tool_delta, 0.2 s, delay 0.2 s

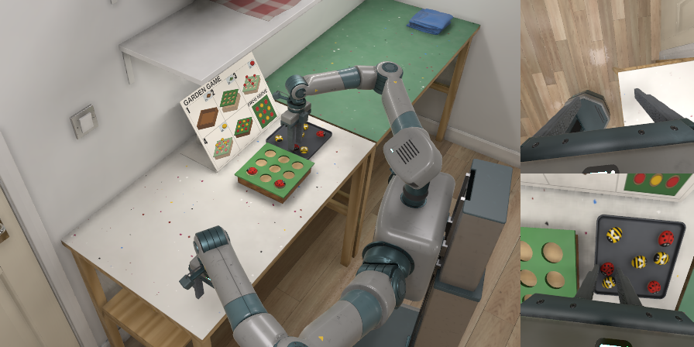R 110 1353 1584, 0 100 0, 64 0 77, 39. L -128 1218 774, 0 100 0, -80 0 60, 128. Base. Camera 1390, -1 69 72, 100 2 0

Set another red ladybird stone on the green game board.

R500507515500500500500 L500500500 B500500500
